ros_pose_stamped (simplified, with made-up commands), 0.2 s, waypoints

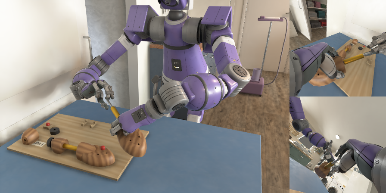R 537 -81 186, 44 82 -37, 1 41 91, 34, tips 15 22 125, 23 71 125, 6 72 125, -10 40 66. L 594 28 139, -39 -54 -75, -85 51 8, 56, tips 14 -11 125, 23 -80 125, 7 -83 125, -10 -42 56. Base. Camera 1166 415 559, -80 -43 -41, -47 88 -1
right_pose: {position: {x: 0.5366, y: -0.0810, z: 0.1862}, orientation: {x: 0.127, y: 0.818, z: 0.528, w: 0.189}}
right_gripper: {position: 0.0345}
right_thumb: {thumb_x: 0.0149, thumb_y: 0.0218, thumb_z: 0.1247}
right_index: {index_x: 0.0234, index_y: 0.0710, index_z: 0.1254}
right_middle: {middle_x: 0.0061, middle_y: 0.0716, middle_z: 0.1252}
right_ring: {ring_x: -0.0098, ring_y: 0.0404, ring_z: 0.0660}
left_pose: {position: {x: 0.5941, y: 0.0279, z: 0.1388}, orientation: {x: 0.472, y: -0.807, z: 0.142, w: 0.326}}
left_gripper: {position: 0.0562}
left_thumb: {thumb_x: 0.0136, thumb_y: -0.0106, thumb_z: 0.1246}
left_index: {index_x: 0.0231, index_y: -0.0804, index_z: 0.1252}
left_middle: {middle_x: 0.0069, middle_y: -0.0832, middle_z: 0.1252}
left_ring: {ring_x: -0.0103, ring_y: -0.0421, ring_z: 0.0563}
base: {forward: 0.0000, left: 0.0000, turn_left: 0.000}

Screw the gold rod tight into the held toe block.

right_pose: {position: {x: 0.5375, y: -0.0796, z: 0.1865}, orientation: {x: -0.066, y: 0.826, z: 0.469, w: 0.306}}
right_gripper: {position: 0.0332}
right_thumb: {thumb_x: 0.0152, thumb_y: 0.0221, thumb_z: 0.1250}
right_index: {index_x: 0.0234, index_y: 0.0711, index_z: 0.1254}
right_middle: {middle_x: 0.0061, middle_y: 0.0711, middle_z: 0.1249}
right_ring: {ring_x: -0.0098, ring_y: 0.0408, ring_z: 0.0644}
left_pose: {position: {x: 0.5938, y: 0.0284, z: 0.1396}, orientation: {x: 0.472, y: -0.806, z: 0.142, w: 0.327}}
left_gripper: {position: 0.0414}
left_thumb: {thumb_x: 0.0208, thumb_y: -0.0669, thumb_z: 0.1024}
left_index: {index_x: 0.0209, index_y: -0.0493, index_z: 0.1173}
left_middle: {middle_x: 0.0056, middle_y: -0.0536, middle_z: 0.1162}
left_ring: {ring_x: -0.0103, ring_y: -0.0422, ring_z: 0.0562}
base: {forward: -0.0008, left: -0.0003, turn_left: 0.000}
